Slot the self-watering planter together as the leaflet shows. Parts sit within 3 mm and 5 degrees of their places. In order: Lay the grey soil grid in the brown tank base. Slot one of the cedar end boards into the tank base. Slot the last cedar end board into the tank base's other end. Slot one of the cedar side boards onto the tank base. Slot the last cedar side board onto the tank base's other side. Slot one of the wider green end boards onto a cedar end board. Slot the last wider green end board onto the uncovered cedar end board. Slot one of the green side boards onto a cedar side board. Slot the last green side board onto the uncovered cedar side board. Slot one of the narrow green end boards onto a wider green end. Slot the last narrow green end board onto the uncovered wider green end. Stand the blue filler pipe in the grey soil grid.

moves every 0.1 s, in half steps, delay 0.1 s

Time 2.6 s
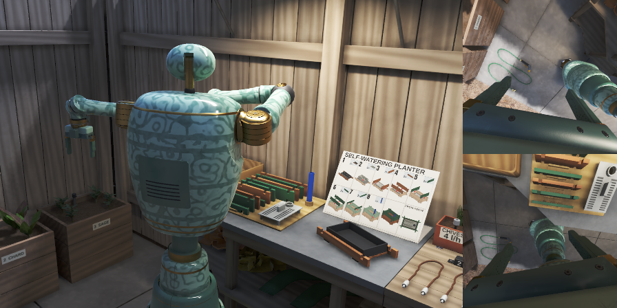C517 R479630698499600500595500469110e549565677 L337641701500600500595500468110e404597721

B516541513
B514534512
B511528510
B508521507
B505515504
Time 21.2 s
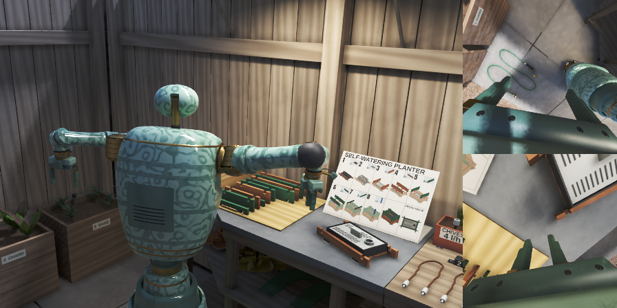C517 R584678659500600500527500404032e571602591 L317680708500600500596500472110e379635742

R458500534500462500500e519522523
R459500535499462501500
R459500535500460503500
R458500534501460501500
R458500534500462500500
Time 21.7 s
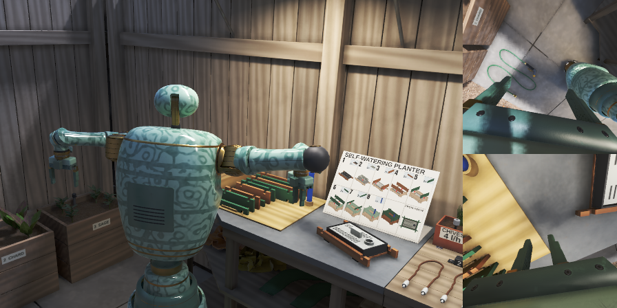C517 R573678668499600500559500419032e576607597 L317680708500600500596500472110e379635742

R458500534500462500500
R459500535500460500500
R459500535501460501500
R456500535501460501500
R458500534500462500500
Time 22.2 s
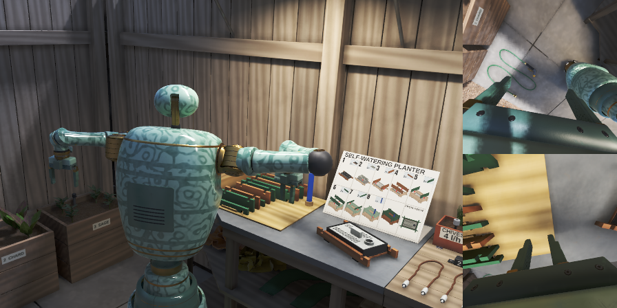C517 R562678677500600500584500445032e582614608 L317680708500600500596500472110e379635742

R458500534500462500500
R458500534500462500500
R458500537500460500500
R459500535500460500500
R459500535500460500500
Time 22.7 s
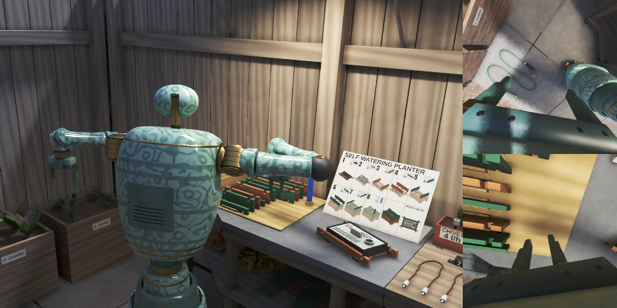C517 R552678687500600500598500478032e585624622 L317680708500600500596500472110e379635742

R458500534500462500500
R456500535500462500500e501530562
R456502535499460501500
R459500535500460500500
R458500534501462501500
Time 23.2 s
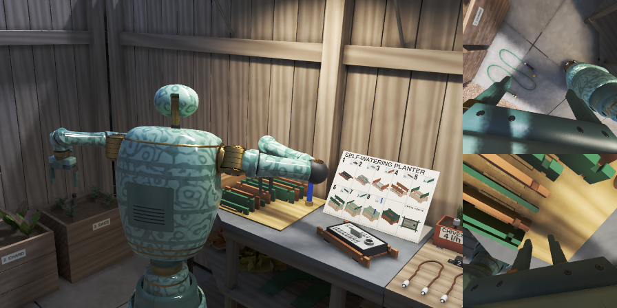C517 R541678696500600499599500514032e585633639 L317680708500600500596500472110e380635742

R458500534501462501500
R458500534500462500500
R458500534500460500500
R458500534500462500500
R458500534500462500500
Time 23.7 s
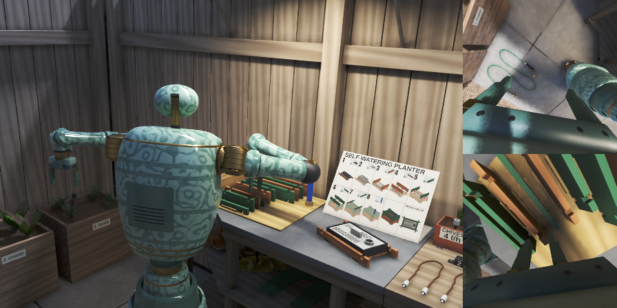C517 R530678705500600499588500547032e581638655 L317680708500600500596500472110e380635742

R458500534500460500500
R459500533501462501500
R462502530501466501500
R471508524500472500500
R478514518500480500500
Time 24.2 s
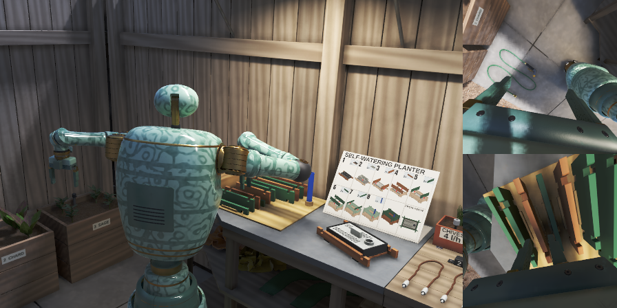C517 R520679713500600499569500572032e574642668 L317680708500600500596500472110e380635742

R487516509500488500500
R493512504501492501500
R497506503
hold
hold
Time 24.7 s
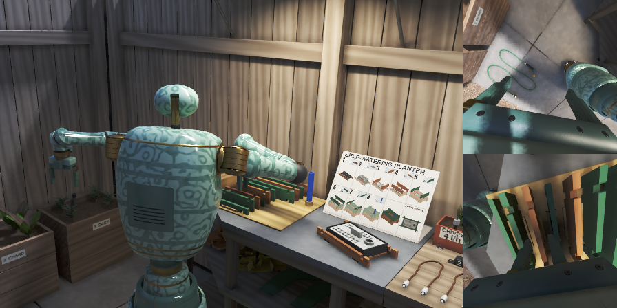C517 R518682715500600500564500577032e572645670 L317680708500600500596500472110e380635742

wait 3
R500500494
R502504493e499508496
R500514494e497518494
R500524497e495522494
R500522500e495518494
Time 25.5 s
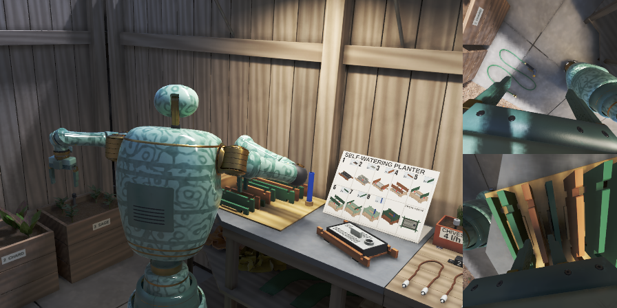C517 R518685714500600500564500577032e572648669 L317680708500600500596500472110e379635742

R500516500
R499508499501500499500
R500504497
hold
hold
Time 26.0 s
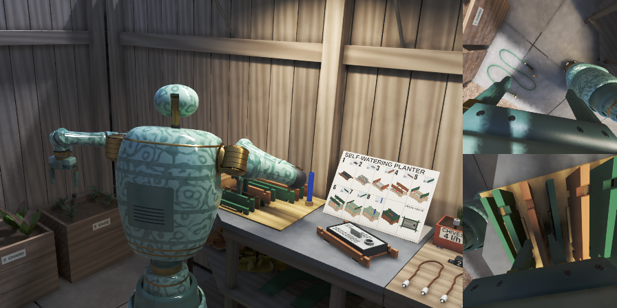C517 R518687714500600500564500577032e572650668 L317680708500600500596500472110e380635742

R500500500500500500468
hold
hold
hold
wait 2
R500484500
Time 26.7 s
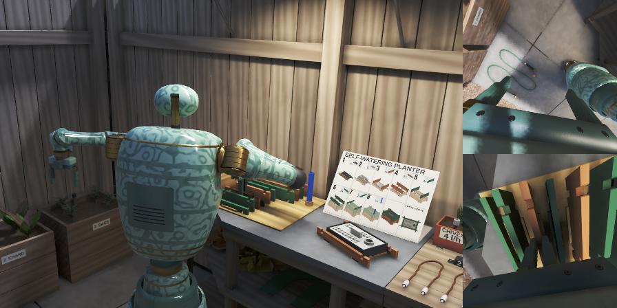C517 R518687714500600500564500577011e571650668 L317680708500600500596500472110e380635742

R500464500
R504442496500502500500
R515430489500506500500
R539438472500516500500
R562458455500526500500e540462435
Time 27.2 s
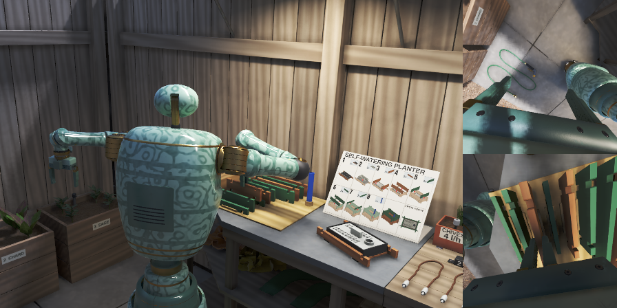C517 R522674712501600500568499573011e576638667 L317680709500600500596500472110e380635742

R580470442500532500500e544470407
R589476434497536500500e542468390 L501498499
R592476431497538500500
R590480432499538499500
R592484431500538500500
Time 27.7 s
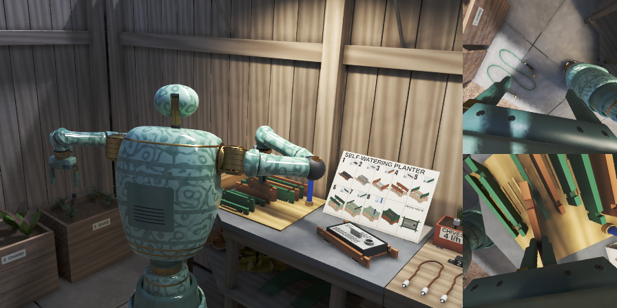C517 R544667696500600500588500548011e585629638 L317680708500600500596500472110e380635742

R592490428500540500500
R590494427499540499500
R590496427499538499500
R590496424499538499500
R588496424500538500500e458452402
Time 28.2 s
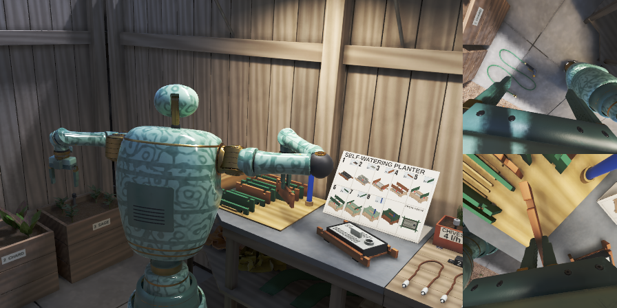C517 R567666677500600500599500515011e581613606 L317680708500600500596500472110e380635742

R586498422500540500500e456464415
R585498421499540499500e457472428
R583496419499538499500e458474438
R581498419499538499500e461480446
R582498418499540499500e463486455
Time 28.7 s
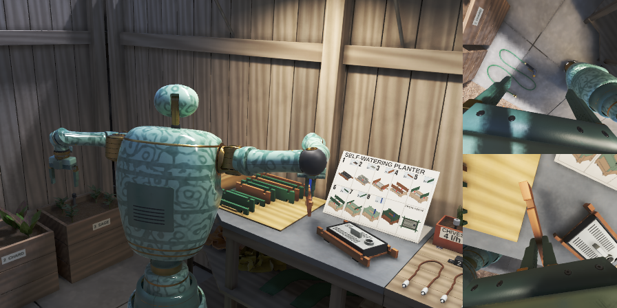C517 R589666656499600500598500480011e569605587 L317679708500600500596500472110e380635742

R579498418499538499500e469490464
R578496416500538500500e474492472
R577496415499538499500e478494477
R575498413499538499500e484498482
R574498415499538499500e490500490
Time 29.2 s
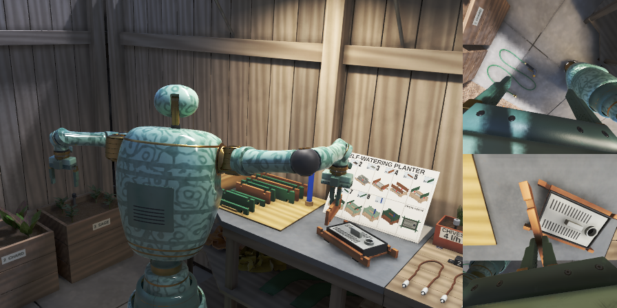C517 R610665635499600500585500448011e563604580 L317679708500600500596500472110e380635742

R575498413499538499500e495502494
R572500413499538499500e500502500
R572504413499538499500e508506506
R569510416499538499500e514512512
R568522417499536499500e522522518
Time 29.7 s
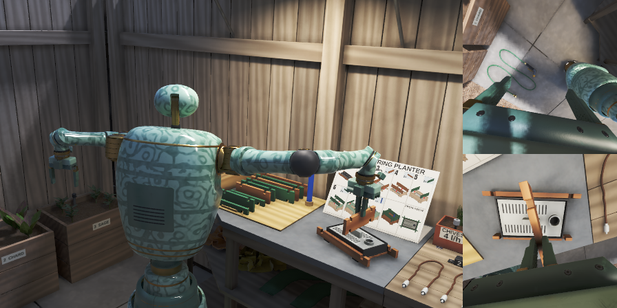C517 R629666611499600500562501422011e564605580 L317680708500600500596500472110e380635742

R561532427499532499500
R544538448499522499500
R525538471499512499500
R510530490499506499500
R503520497
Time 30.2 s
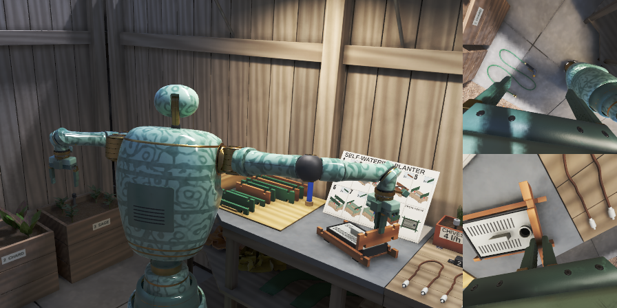C517 R639675599500600500547500412011e568611584 L317679708500600500596500472110e380635742

hold
hold
hold
hold
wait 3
R501512499500500503500
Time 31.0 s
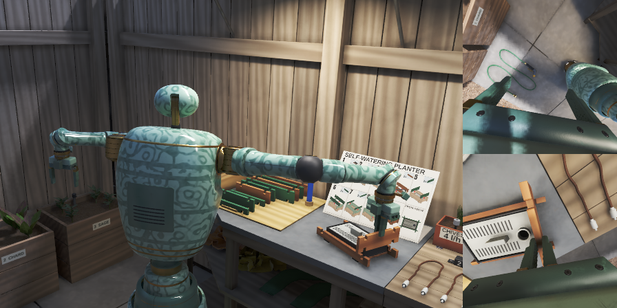C517 R639676599500600499547500412011e568611584 L317679708500600500596500472110e380635742

R503524500
R503530500
R501528499
R499522499
R499520499
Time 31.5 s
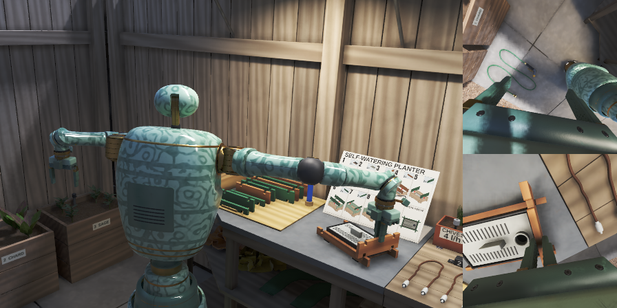C517 R639683599499600499547500412011e570614586 L317679708500600500596500472110e380635742

R500518500
R500518500
R500518500
R499516499
R500510500
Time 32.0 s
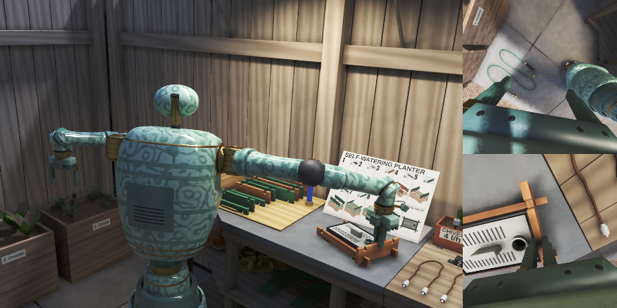C517 R639688599499600499547500412011e571615586 L317679708500600500596500472110e380635742

hold
hold
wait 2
R500502500500500500511
R500498500
R500482500
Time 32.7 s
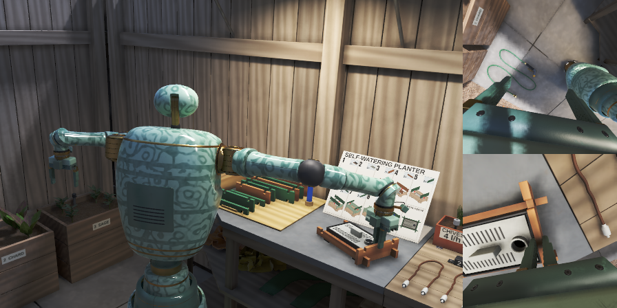C517 R639689599499600500547500412022e571616586 L317680708500600500596500472110e380635742

R496462501
R487452512500494500500
R475452529500486500510
R457466551500478500500
R444482569500470500500e478486477
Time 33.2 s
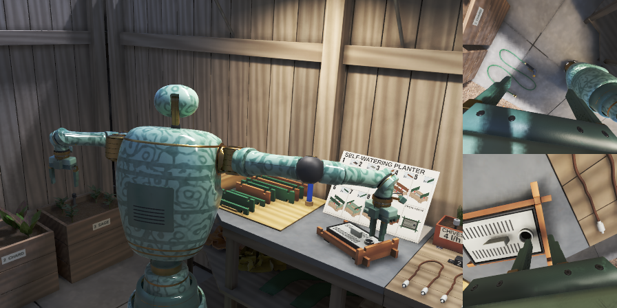C517 R636679603499600499552500415032e567610583 L317679708500600500596500472110e380635742

R434492581501466501500e481492480
R431498584501464501500e488494487
R429500585501462501500e493494493
R429502585501462501500e500498500
R429502585501464501500e505500506
